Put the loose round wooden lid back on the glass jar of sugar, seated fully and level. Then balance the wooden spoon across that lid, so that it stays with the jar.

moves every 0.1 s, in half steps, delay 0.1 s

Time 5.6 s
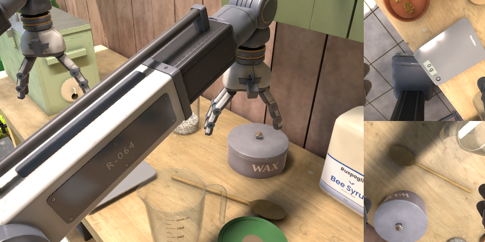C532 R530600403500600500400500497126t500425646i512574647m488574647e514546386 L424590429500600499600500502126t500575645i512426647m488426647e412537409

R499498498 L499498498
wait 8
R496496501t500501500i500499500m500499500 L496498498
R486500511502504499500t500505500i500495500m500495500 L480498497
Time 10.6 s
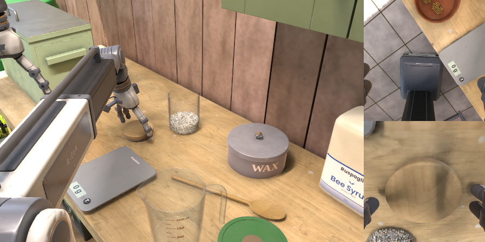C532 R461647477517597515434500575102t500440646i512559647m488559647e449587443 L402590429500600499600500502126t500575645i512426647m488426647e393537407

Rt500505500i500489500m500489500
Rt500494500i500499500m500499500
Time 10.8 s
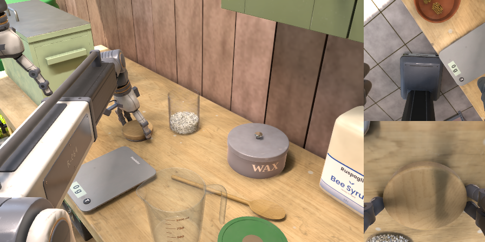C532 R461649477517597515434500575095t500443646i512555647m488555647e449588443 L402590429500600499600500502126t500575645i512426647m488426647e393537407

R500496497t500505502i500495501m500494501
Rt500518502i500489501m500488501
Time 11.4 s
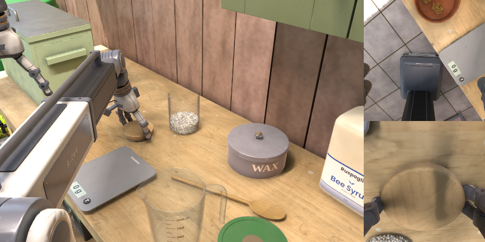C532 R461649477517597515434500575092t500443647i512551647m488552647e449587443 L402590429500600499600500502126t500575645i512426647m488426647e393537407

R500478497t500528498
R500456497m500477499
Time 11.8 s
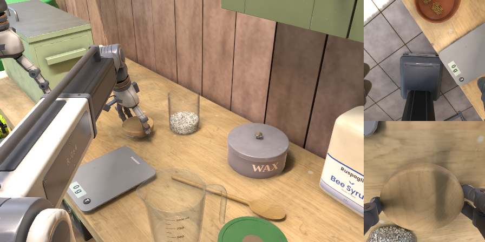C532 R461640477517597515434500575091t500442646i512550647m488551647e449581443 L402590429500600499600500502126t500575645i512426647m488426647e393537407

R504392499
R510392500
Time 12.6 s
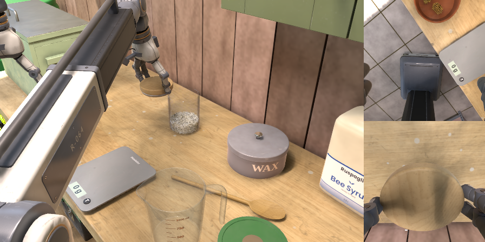C532 R480611482517597515434500575091t500442646i512550647m488551647e463556447 L402590429500600499600500502126t500575645i512426647m488426647e393537407

R586504518
R565510514
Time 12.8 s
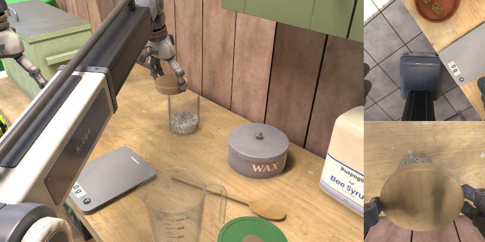C532 R493612485517597515434500575091t500442646i512550647m488551647e477556451 L402590429500600499600500502126t500575645i512426647m488426647e393537407

R539516506
R521518502
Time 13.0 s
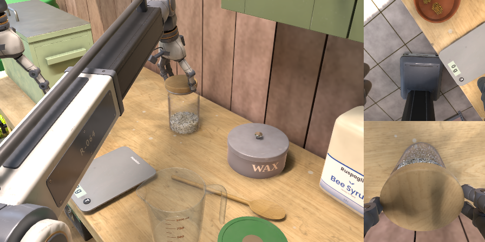C532 R498614486517597515434500575091t500442646i512550647m488551647e481558453 L402590429500600499600500502126t500575645i512426647m488426647e393537407

R507512500
hold
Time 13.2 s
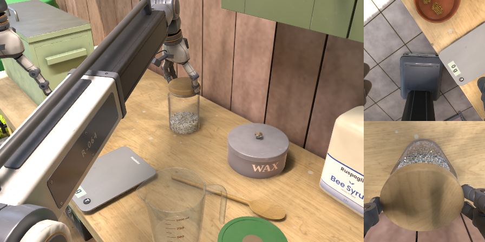C532 R499616486517597515434500575091t500442646i512550647m488551647e482559453 L402590429500600499600500502126t500575645i512426647m488426647e393537407

R498498497
hold
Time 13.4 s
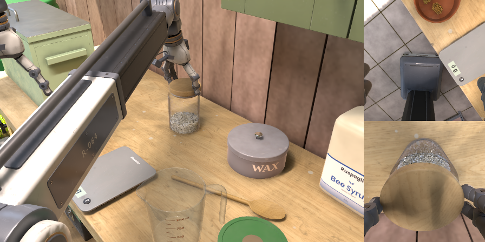C532 R499616486517597515434500575091t500442646i512550647m488551647e482560453 L402590429500600499600500502126t500575645i512426647m488426647e393537407

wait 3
R498496497
hold
hold
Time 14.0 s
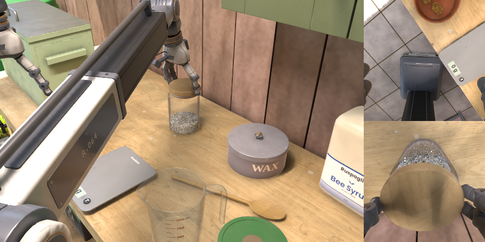C532 R499616486517597515434500575091t500442646i512550647m488551647e482560453 L402590429500600499600500502126t500575645i512426647m488426647e393537407

R499496498
hold
R496498498
R491504494499502498500
R491508494
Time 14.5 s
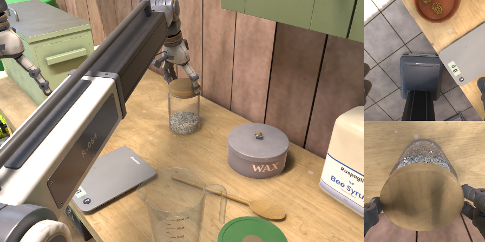C532 R498616486517597515434500575091t500442646i512550647m488551647e481560453 L402590429500600499600500502126t500575645i512426647m488426647e393537407

R495512496500500500500
R498512497
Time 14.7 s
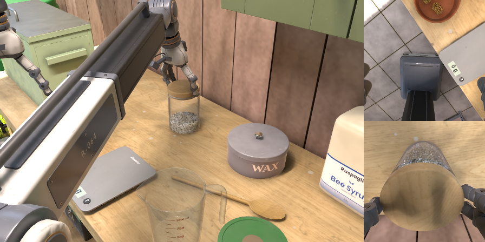C532 R498618485518597515434501575091t500442646i512550647m488551647e480562453 L402590429500600499600500502126t500575645i512426647m488426647e393537407

R500512497
R499508498
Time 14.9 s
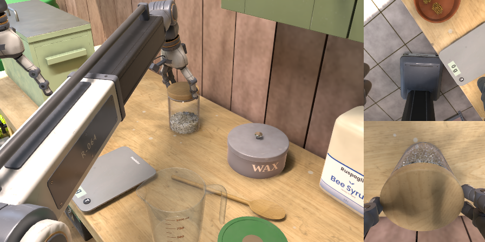C532 R498619485517597515434500575091t500442646i512550647m488551647e480563452 L402590429500600499600500502126t500575645i512426647m488426647e393537407

hold
hold
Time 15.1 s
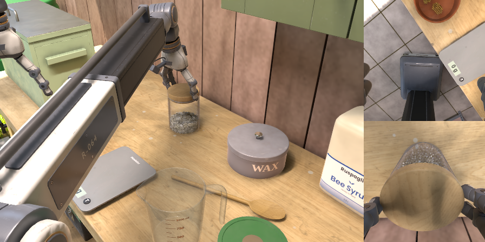C532 R498620485517597515434500575091t500442646i512550647m488551647e480563452 L402589428500600499600500502126t500575645i512426647m488426647e393537407

hold
hold
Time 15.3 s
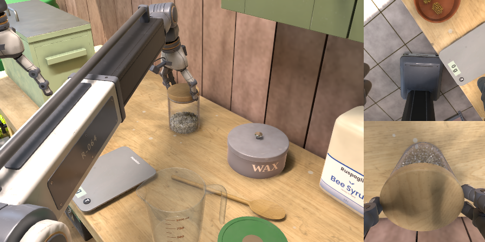C532 R498620485517597515434500575091t500442646i512550647m488551647e480563452 L402590428500600499600500502126t500575645i512426647m488426647e393537407

hold
R499506498
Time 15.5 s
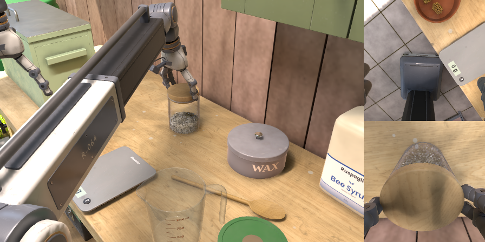C532 R498620485517597515434500575091t500442646i512550647m488551647e480563452 L402590428500600499600500502126t500575645i512426647m488426647e393538407

R499514498
R499518498
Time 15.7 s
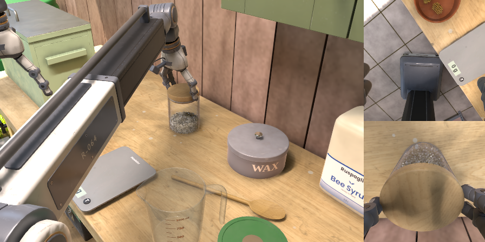C532 R498620485518597516434500575091t500442646i512550647m488551647e480564452 L402589428500600499600500502126t500575645i512426647m488426647e393537407

R499522498
R499528498
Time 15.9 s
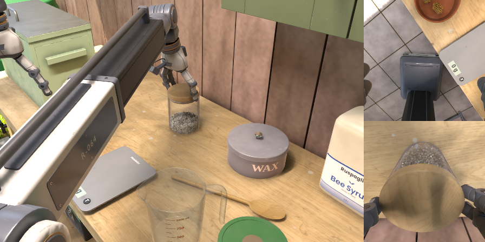C532 R498621485518597516434500575091t500442645i512549646m488551647e480564452 L402589428500600500600500502126t500575645i512426647m488426647e393538407

R499528498
R500528497
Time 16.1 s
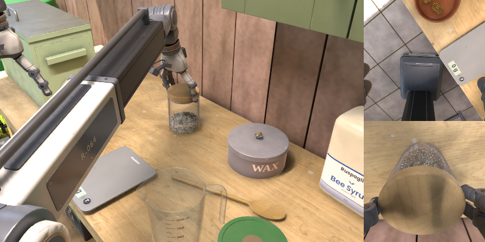C532 R497622485517597516434499576091t500442645i512550646m488551647e480566452 L402589428500600500600500502126t500575645i512426647m488426647e393538407

R502520499
hold
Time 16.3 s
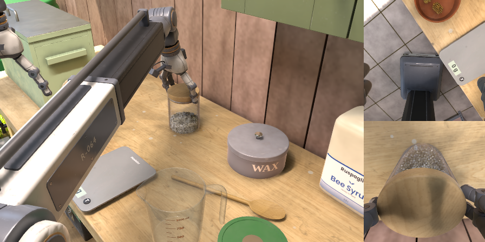C532 R497622485518597516434499575091t500442645i512550646m488551647e480566452 L401589428500600500600500502126t500575645i512426647m488426647e393538407

hold
R503508498t500515501i500489500m500489500
R504500499t500501500i500500501m500500501
R506498498t500498500i500501500m500501500
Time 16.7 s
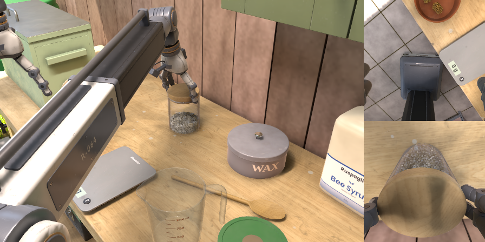C532 R497622485517597516434500575092t500442645i512551646m488551646e480565452 L402590428500600500600500502126t500575645i512426647m488426647e393538407

R506494495t500497500i500502500m500502500
R505480496t500496500i500503500m500503500
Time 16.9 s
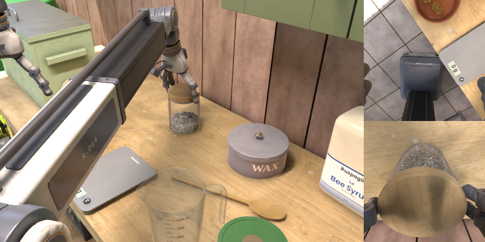C532 R498622485517597515434500575097t500440645i512553646m488554647e481565452 L402590429500600499600500502126t500575645i512426647m488426647e393537407

R500464497t500499500i500499500m500499500
R499456498t500499500i500505500m500504500
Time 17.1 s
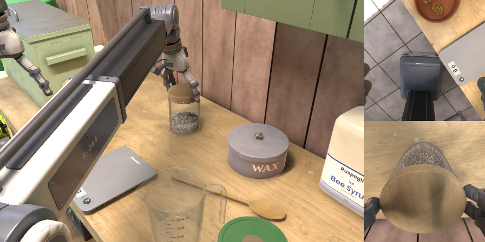C532 R499619485517597515434500575100t500438645i512554646m488555647e481562452 L402589429500600499600500502126t500575645i512426647m488426647e393537407

R499458498t500501500m500503500
R499474498t500502500i500504500
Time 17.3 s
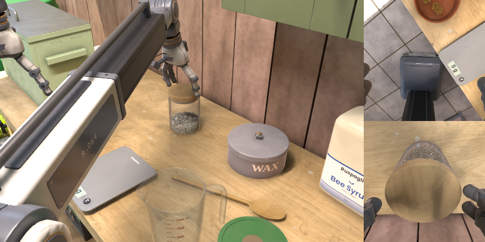C532 R498616485517597515434500575101t500438645i512556646m488556647e481560452 L402589429500600499600500502126t500575645i512426647m488426647e393537407

hold
R499496498
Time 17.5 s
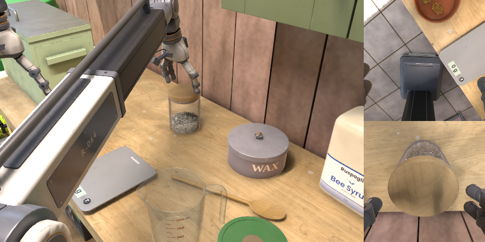C532 R498614485517597515434500575101t500440645i512558646m488557647e481558452 L402590429500600499600500502126t500575645i512426647m488426647e393537407

Rt500511500i500490500m500492500
Rt500514500i500487500m500488500
Ri500487499m500488500
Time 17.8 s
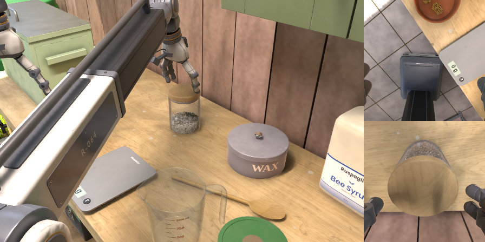C532 R498614485517597515434500575091t500445645i512553646m488554647e481558452 L402590429500600499600500502126t500575645i512426647m488426647e393537407

Rt500506500i500494500m500490496
Rt500503500i500494497m500495498
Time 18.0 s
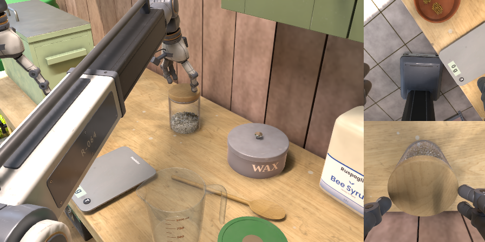C532 R498614485517597515434500575076t500453645i512545646m488546647e481558452 L402590429500600499600500502126t500575645i512426647m488426647e393537407

Rt500504497i500496497m500497497
Rt500497501i500496499m500497499
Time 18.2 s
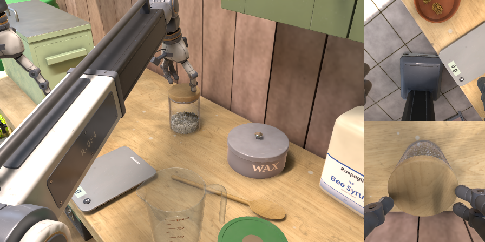C532 R498614485517597515434500575072t500454645i512544645m488542644e481558452 L402590429500600499600500502126t500575645i512426647m488426647e393537407

Rt500508501i500492498m500491498
Rt500504500i500499500m500499500
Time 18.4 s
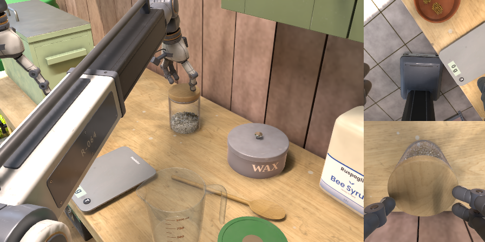C532 R498614485517597515434500575069t500454645i512540644m488540643e481558452 L402590429500600499600500502126t500575645i512426647m488426647e393537407

Rt500512498i500495499m500496500
Rt500514496i500493499m500493499
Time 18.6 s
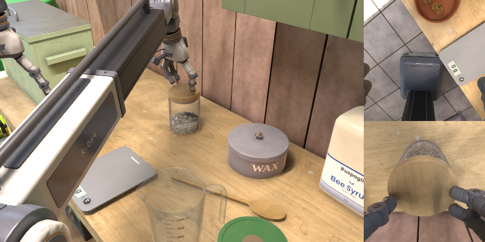C532 R498614485517597515434500575060t500460645i512537643m488537643e481558452 L402590429500600499600500502126t500575645i512426647m488426647e393537407

hold
Rt500492498i500506500m500506500
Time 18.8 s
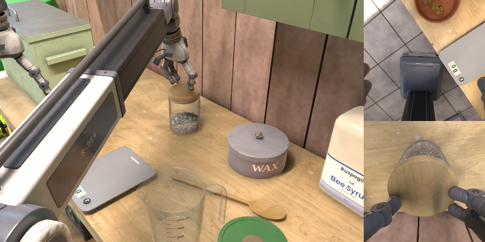C532 R498614485517597515434500575047t500469643i512533642m488533642e481558452 L402590429500600499600500502126t500575645i512426647m488426647e393537407

R502502499
R506512498
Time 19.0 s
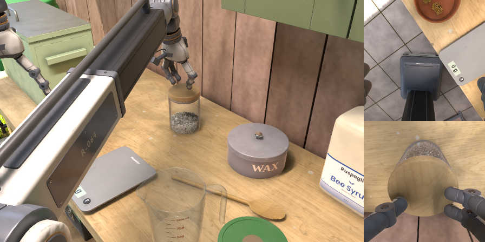C532 R498614485517597515434500575053t500465642i512535642m488535643e481558452 L402590429500600499600500502126t500575645i512426647m488426647e393537407

R507518500i500504500
R504518499
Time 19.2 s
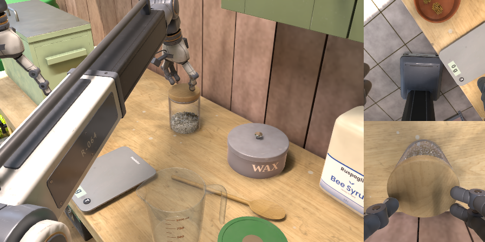C532 R499616485517597515434500575064t500459642i512540642m488540643e482560453 L402590429500600499600500502126t500575645i512426647m488426647e393537407

R502516499
R503522498
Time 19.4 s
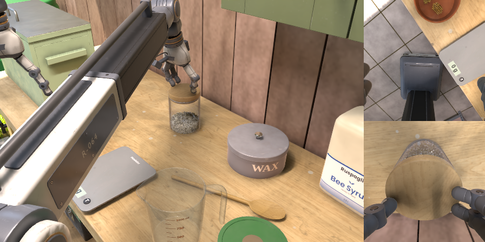C532 R499617485517597516434500575065t500458641i512540641m488540643e482561452 L402589428500600500600500502126t500575645i512426647m488426647e393537407

R502528499i500502502
R502534499i500502503
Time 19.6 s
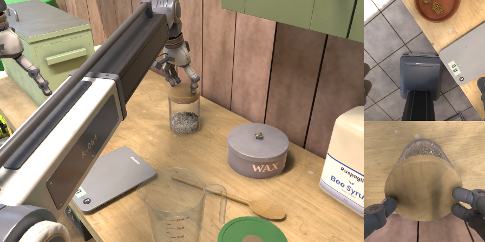C532 R500617485517597516434499575065t500458641i512540640m488540643e483561452 L402589428500600500600500502126t500575645i512426647m488426647e393537407

R502538499i500502504
hold
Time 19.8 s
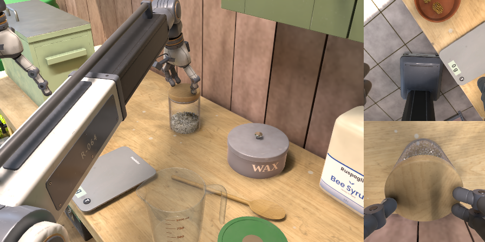C532 R500617485517597517434498575065t500458641i512540640m488540643e483561452 L401589428500600500600500502126t500575645i512426647m488426647e393538407

R502502503500500500500i500501504m500500499
hold
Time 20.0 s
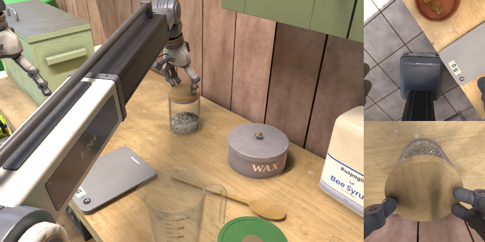C532 R500617485516597517434498575065t500458641i512540640m488540643e483561452 L401589428500600500600500502126t500575645i512426647m488426647e393538407

Ri500502503 L501498502
Rt500501500
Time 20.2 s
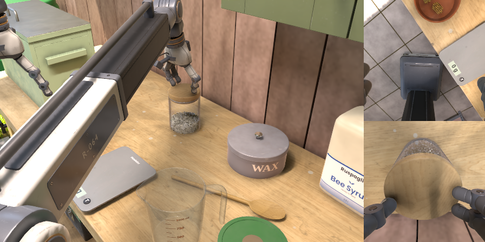C532 R500617486515597517434497575065t500458641i512540642m488540642e483560452 L402590428500600499600500502126t500575645i512426647m488426647e393538407

R499506498
R499504498
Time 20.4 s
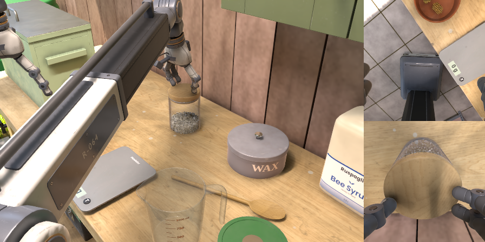C532 R500616486516597517434497575065t500459641i512540643m488540642e483560452 L402590428500600499600500502126t500575645i512426647m488426647e393538407

R499502498t500500499i500502501
hold
R499500498t500500499i500502500m500499499
R499490496499504498500t500505495i500492488m500491489
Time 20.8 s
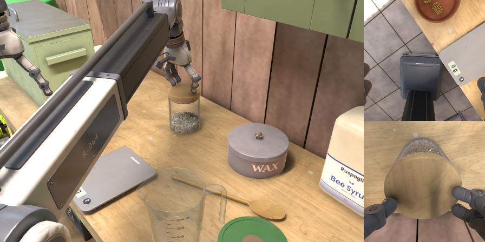C532 R500616486516597517434498575065t500459640i512540643m488540642e483560452 L402590428500600499600500502126t500575645i512426647m488426647e393538407

R500472490500510500500t500512489i500489488m500488489
R505466464501520504500i500489490m500489491
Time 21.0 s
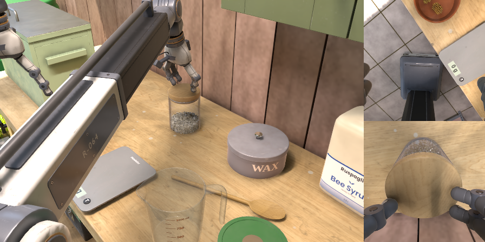C532 R500614485517597517437498577051t500464636i512533634m488532634e483558452 L402590429500600499600500502126t500575645i512426647m488426647e393538407

R514476425503532508500i500490496m500491497
R518488401504538509500t500502498i500494499
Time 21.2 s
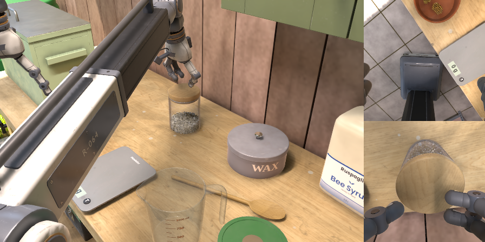C532 R501612478516598516446495584039t500471630i512528631m488527631e484556445 L402590429500600499600500502126t500575645i512426647m488426647e393538407

R518496391504540509500t500502500i500495500m500495500
R520502390504542509500t500505500i500496500m500497500
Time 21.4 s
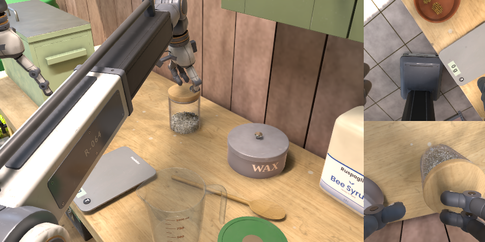C532 R503612467514598515459492591036t500471629i512524631m488523631e486556435 L402590428500600499600500502126t500575645i512426647m488426647e393538407

R520506390503542510500i500500499m500500499
R521508392503542510500t500507498i500498498m500498498
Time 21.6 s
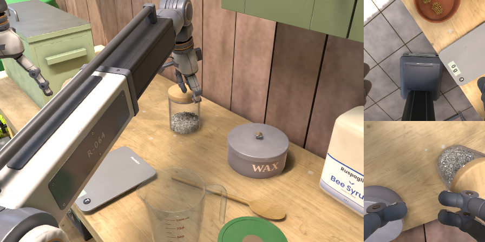C532 R505613455513598515474489596031t500475629i512522631m488522630e488557424 L402590428500600499600500502126t500575645i512426647m488426647e393538407

R522510393504542509500t500503500i500499500m500499500
R527510392504542509500t500502499i500497500m500497500
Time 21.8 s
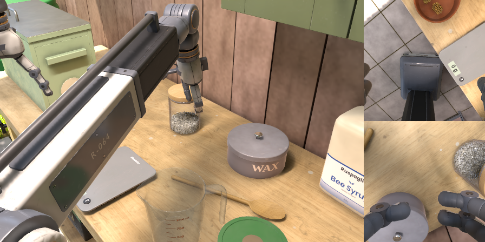C532 R508614444512598515490487599027t500478629i512522630m488521629e490558413 L402590428500600499600500502126t500575645i512426647m488426647e393538407

R534512395503542510500t500506497i500492498m500493498
R540512397503540510500t500501500i500498500m500499500
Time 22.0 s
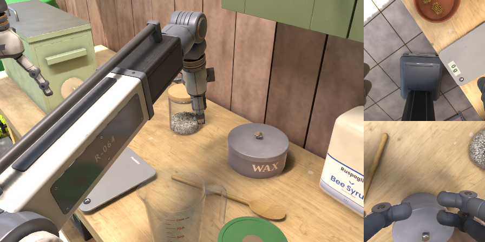C532 R511615433510598514506485599023t500479628i512519630m488519629e493560403 L402590428500600499600500502126t500575645i512426647m488426647e393538407

R546512401503540510500t500499502i500502501m500502501
R551516404504542509500
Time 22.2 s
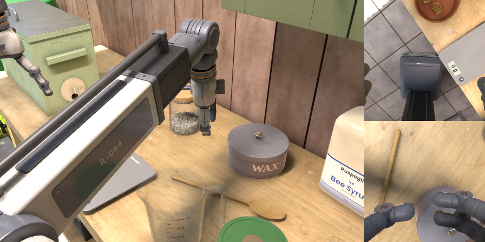C532 R515617425509599514517484597020t500481628i512518629m488518629e495560398 L402590428500600499600500502126t500575645i512426647m488426647e393538407

R553524408504542509500t500498501
R550542417503536508500
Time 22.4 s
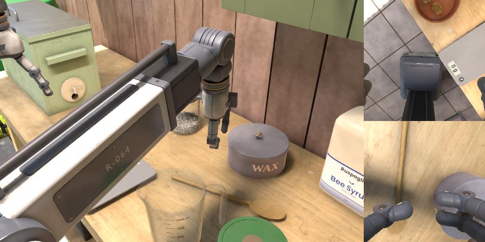C532 R522620413507599515536483592025t500479630i512521630m488520630e502563384 L402590428500600499600500502126t500575645i512426647m488426647e393538407

R541564432502526506500
R528582451501516504500
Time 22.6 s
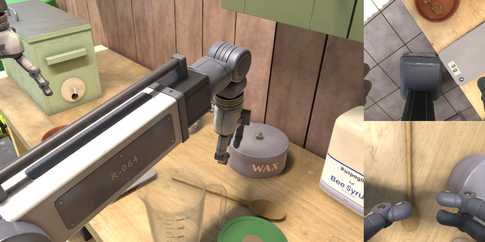C532 R527626405506599516546483587026t500478629i512521631m488520630e506569378 L402590428500600499600500502126t500575645i512426647m488426647e393538407

R516592471
R505582486
